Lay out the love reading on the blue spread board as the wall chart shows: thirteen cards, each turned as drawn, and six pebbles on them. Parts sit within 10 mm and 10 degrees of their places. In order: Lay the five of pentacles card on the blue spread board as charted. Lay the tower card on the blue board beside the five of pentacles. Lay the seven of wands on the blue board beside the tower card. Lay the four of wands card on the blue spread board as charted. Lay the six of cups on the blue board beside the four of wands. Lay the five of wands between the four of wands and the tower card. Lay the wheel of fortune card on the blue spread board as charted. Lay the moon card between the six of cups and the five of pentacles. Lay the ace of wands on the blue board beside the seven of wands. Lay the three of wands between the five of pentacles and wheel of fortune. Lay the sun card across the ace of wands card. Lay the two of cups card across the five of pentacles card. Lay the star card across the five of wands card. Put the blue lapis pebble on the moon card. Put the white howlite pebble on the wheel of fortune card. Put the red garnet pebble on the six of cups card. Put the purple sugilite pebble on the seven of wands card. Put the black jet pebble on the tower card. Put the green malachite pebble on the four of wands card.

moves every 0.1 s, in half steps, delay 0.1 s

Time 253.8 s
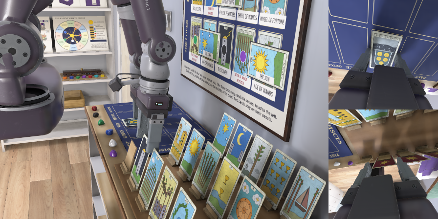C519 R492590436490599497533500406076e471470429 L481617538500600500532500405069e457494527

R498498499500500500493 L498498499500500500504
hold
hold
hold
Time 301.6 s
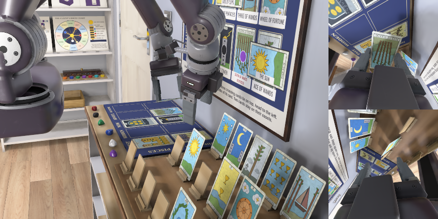C519 R523571441504593537453534419076e474468416 L509589514516595472593476472069e455481518

R544510375466440478500 L522530528528560497500
R544508375465442484500 L522530530526560501500
R543508377469444490500 L521532532523560502500
R541512376474450495500 L523540532522562506500
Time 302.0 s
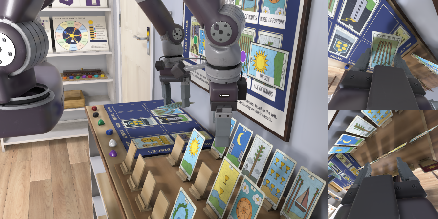C519 R534573414508598518499518402076e478471408 L514595520508599486570484430069e461489517

R540518384477458498500 L524544533521558507500
R531530413483472499500 L519546526515542505500
R517538448489486499500 L510540516508524502500
R507524475494494499500 L501524507
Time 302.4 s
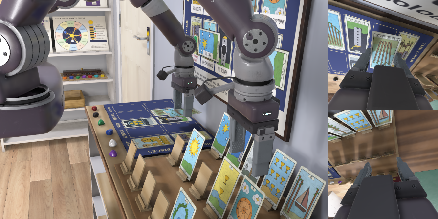C519 R543579389506600505531502405076e486480399 L519606527500600499535499406069e468503517

R501506494
L497498501
L497498501500500500500
hold
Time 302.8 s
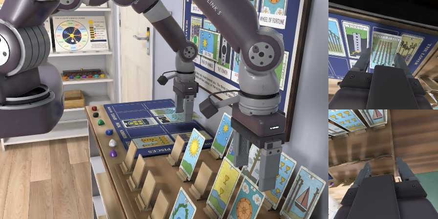C519 R543581387506600503532501405076e487481399 L520608528500600500532500405069e468503517

hold
hold
hold
R497496503
hold
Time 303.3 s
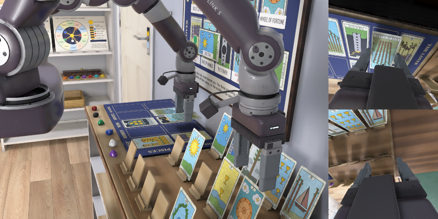C519 R543581387506600503532501405076e487481399 L520608528500600500532500405069e468503517

hold
hold
R499508502498498499500 L497514503
R501518503 L496530505502502501500
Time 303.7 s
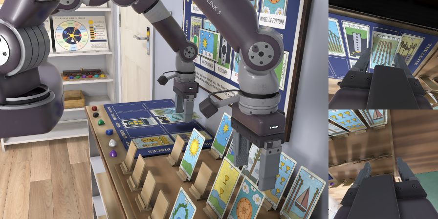C519 R544582387506600502533500405076e487482399 L520609528500600500532500405069e469504517

R501518503 L496538505
R499514502 L497536501
R500508500 L497524501
R498504499 L497510501
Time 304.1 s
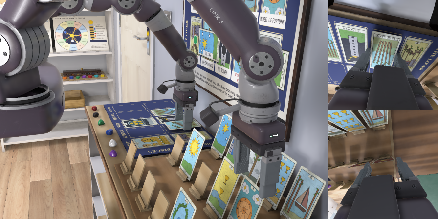C519 R544586387506600502533500406076e489484399 L519617528499600500532501405069e470510518

L497500501
hold
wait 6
L497498503
hold
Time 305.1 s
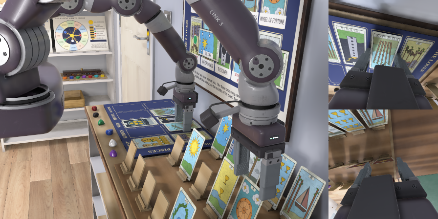C519 R544586387506600502533500406076e489484399 L519617528500600501532501405069e470510518

hold
hold
R499510502501498498500
R499520502
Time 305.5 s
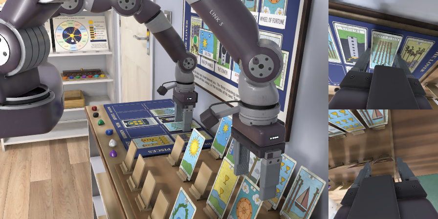C519 R544586387507600502533500406076e489484399 L519617529500600501532501405069e470510518

R497516501
R500506500
hold
R497498501
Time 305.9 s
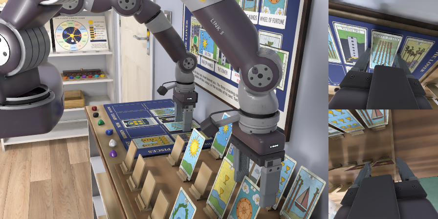C519 R545590387507600502534500406076e490486398 L519617529500600501532501405069e470510518

R495498502500500500493 L497498501498500499504
hold
hold
hold
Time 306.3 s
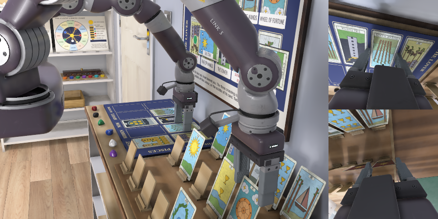C519 R544590387507600502534500406070e490486398 L519617529500600500531500405073e470510518

R497498501499500502500
hold
hold
hold
R499486502 L498488499502498501500
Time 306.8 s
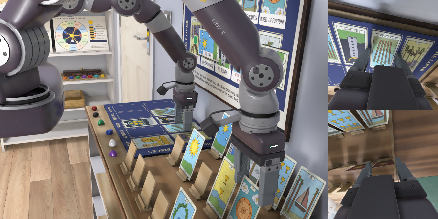C519 R545590387506600502534500406070e490487398 L519617529500600500532500405073e470510518

R500474500499502497500 L496474498500496500500
R490458498 L492456494496488498500
R475442497501502498500 L485444489493478497505
R453428511505512498500 L481442480489464495500
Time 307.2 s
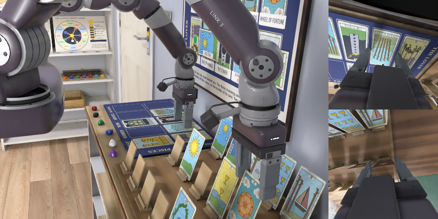C519 R544585387507600502533499406070e488483399 L519612528500600499536499407073e469506518

R438428535512524499500 L476448476485452493500
R438448573516534499500 L474454475481446493500
R447474606522542501500 L478458477479446497500
R453490622526548505500 L480462477478446499500
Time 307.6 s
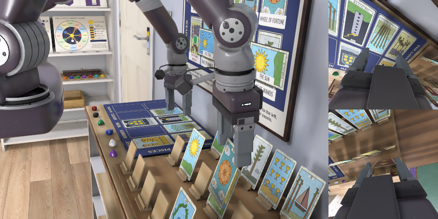C519 R532571398511599509513508401070e474468405 L514599522508599489567486427078e462491518

R456496625528550511500 L481464478478448501500
R456498625530554516500 L480466477477448503500
R456496625533556519500 L480466477474448504500
R455496627534556527500 L480464476473448505500
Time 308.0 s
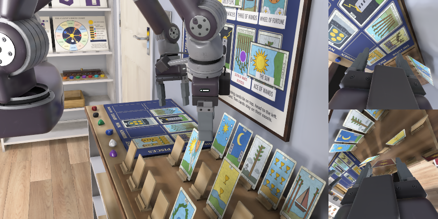C519 R523571425509596525473527407070e469465413 L510592517514596477590478462078e456483519

R456496625531554534500 L480464477474452508500
R455500627528550539500 L478464477473452510500
R458504626525546542500 L479464475473452512500
R460508627519544546500 L476460471472454514500
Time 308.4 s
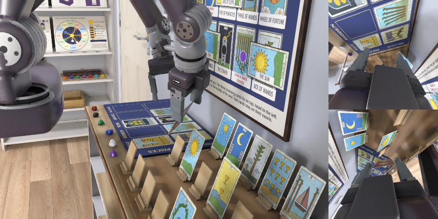C519 R514571448501591541438532429070e470466419 L506585513519592466598479497078e452479519

R464512622512538545500 L474458470471456515500
R467514619509532542500 L472458465473460516500
R471516612505524537500 L471462463477468516500
R478512587503516528500 L480480467486482511500
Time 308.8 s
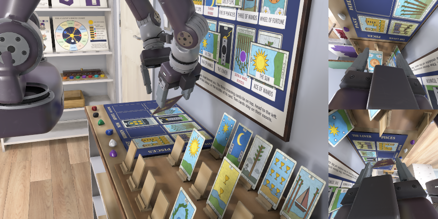C519 R506574478483584551411509455070e476473434 L500576505523586454593495536078e444471518

R485508557501508516500 L493502477493496506500
R492504527 L497506488
R498500508
hold
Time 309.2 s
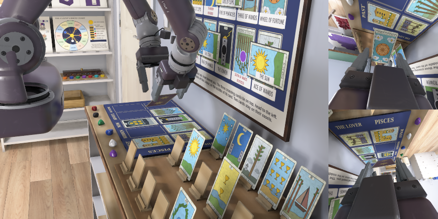C519 R504576488477582552409500459070e478476438 L499575501522584450591500541078e445472517

hold
hold
hold
hold
hold
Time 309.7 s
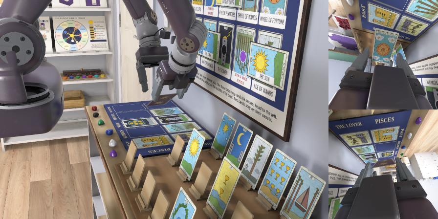C519 R504576488477582553409500459070e478476438 L499575501522584450591500541078e445472517

R499500497 L499500497
hold
L499498497
hold
hold
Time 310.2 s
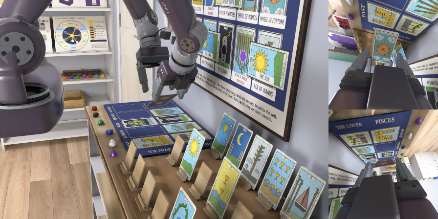C519 R504576488477582553409500459070e478476438 L499575501522584450591500541078e445472517

L502512492499500497500
L505526485498500495500
L509532480498500495500
L509532480
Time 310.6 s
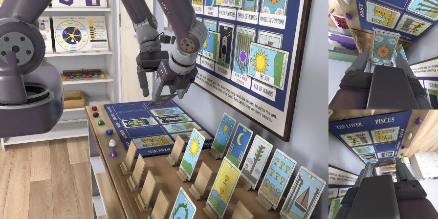C519 R504576488477582553409500459070e478476438 L500579499523583450591499540078e447474517

L504520486
hold
L498498499
hold
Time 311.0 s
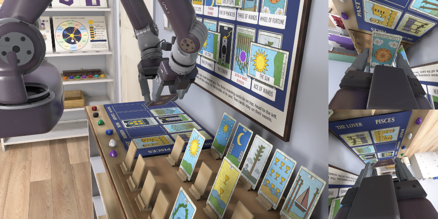C519 R504576488477582553409500459070e478476438 L501583496524583449591498540078e450477516

L498498499500500500490
hold
hold
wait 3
L498498499498500499500
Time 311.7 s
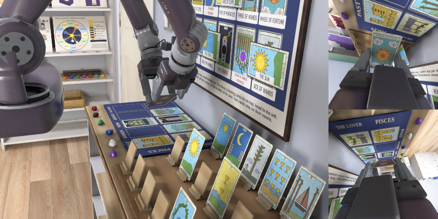C519 R504576488477582553409500459070e478476438 L501583496524583449591498540069e450477516

hold
hold
R498498499502500501517
hold
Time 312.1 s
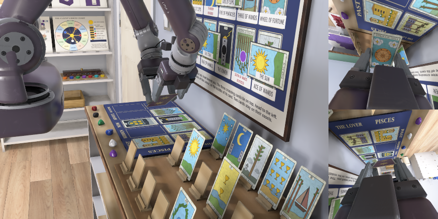C519 R504576488477581553409500459086e478476438 L501583496524582449591498540069e450477516

hold
R499496497 L497496503
R504480486501500498500 L490476517503500497500
R512464473502498492500 L483462538508504493500
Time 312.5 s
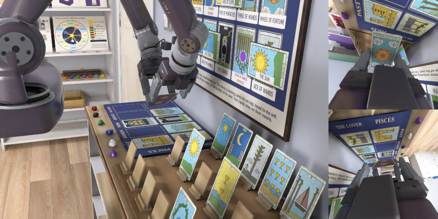C519 R504575487476581553409500459087e478476437 L501582497524582449591498540069e449477517

R539470458499484473500 L467482573521518483500
R565486450497468454486 L457512604535534476500
R572498454494456447500 L454532615542548475500
R567506458487450446500 L454540615548558478500
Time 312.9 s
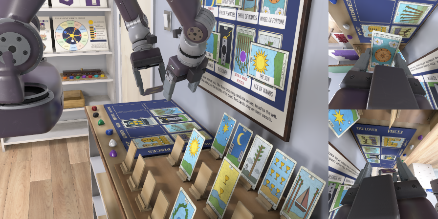C519 R516570477490587549423524441073e477472431 L492582518528588462596476516069e441473524

R561508462482448448500 L455540607549564485500
R559508463480446451500 L455538603548568491500
R556508464476444456500 L454536600545570498500
R556508464473444459500 L454536600542572504500
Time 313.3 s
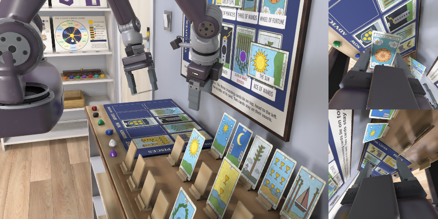C519 R530572469506593535463535414073e478473431 L483590541522596481587472460069e439476531

R560510461469442462500 L454536606538576509500
R561512462467442465500 L450538609532574512500
R567516458466442469500 L447544610526570516500
R570520457463446474500 L451546607518562517500
